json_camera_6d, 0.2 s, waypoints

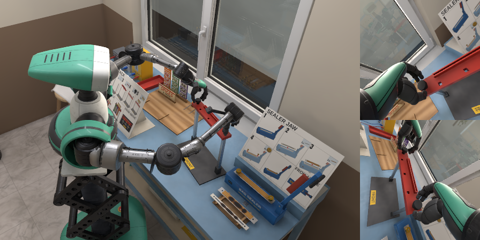R 213 44 1461, -4 75 66, 19 -64 74, 33, tips 15 23 125, 24 71 126, 6 71 126, -10 40 66, -22 40 58. L 95 -106 1625, -4 75 66, -86 31 -41, 32, tips 15 -23 124, 24 -71 126, 6 -70 125, -10 -41 63, -22 -40 57. Base. Camera 1317, 4 -75 -66
{"right": {"position": [0.213, 0.044, 1.461], "rotation": [-0.981, -0.157, 0.117, 0.191, -0.643, 0.742], "gripper": 0.033, "thumb": [0.015, 0.023, 0.125], "index": [0.024, 0.071, 0.126], "middle": [0.006, 0.071, 0.126], "ring": [-0.010, 0.040, 0.066], "little": [-0.022, 0.040, 0.058]}, "left": {"position": [0.095, -0.106, 1.625], "rotation": [0.513, 0.579, -0.634, -0.857, 0.310, -0.411], "gripper": 0.032, "thumb": [0.015, -0.023, 0.124], "index": [0.024, -0.071, 0.126], "middle": [0.006, -0.070, 0.125], "ring": [-0.010, -0.041, 0.063], "little": [-0.022, -0.040, 0.057]}, "base": [0.000, 0.000, 0.000]}

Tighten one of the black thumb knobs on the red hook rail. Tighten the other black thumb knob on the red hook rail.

{"right": {"position": [0.213, 0.043, 1.462], "rotation": [-0.995, 0.027, -0.091, -0.086, -0.668, 0.739], "gripper": 0.033, "thumb": [0.015, 0.023, 0.125], "index": [0.024, 0.071, 0.126], "middle": [0.006, 0.071, 0.126], "ring": [-0.010, 0.040, 0.066], "little": [-0.021, 0.040, 0.058]}, "left": {"position": [0.094, -0.107, 1.625], "rotation": [0.729, 0.479, -0.489, -0.683, 0.459, -0.568], "gripper": 0.032, "thumb": [0.015, -0.023, 0.124], "index": [0.024, -0.071, 0.126], "middle": [0.006, -0.070, 0.125], "ring": [-0.010, -0.041, 0.065], "little": [-0.021, -0.039, 0.059]}, "base": [0.000, 0.000, -0.001]}
